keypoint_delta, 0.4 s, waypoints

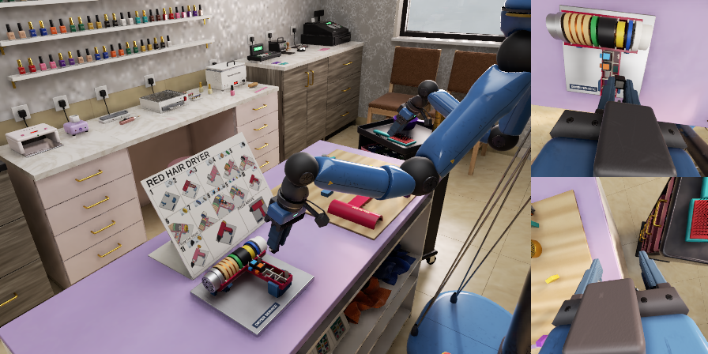R 537 611 1581, -36 87 35, 70 0 72, 68. L 5 594 797, -27 96 12, 68 10 73, 19. Base. Camera 730, -2 46 89, 100 4 0

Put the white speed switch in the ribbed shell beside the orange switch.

R500500500 L463516471512501490539509516 B500500500
